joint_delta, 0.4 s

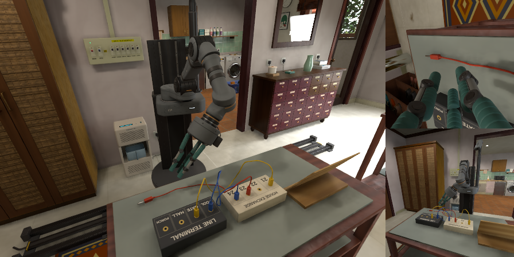R joints -26 14 43 96 -71 60 -17, 652 -31 101, 20 -61 -77, -73 43 -53, 27. Torso joints 595. Base. Camera 1175 -50 521, -89 13 -44, 17 98 -4

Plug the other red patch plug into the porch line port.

R523497570514359502473500 B500500500
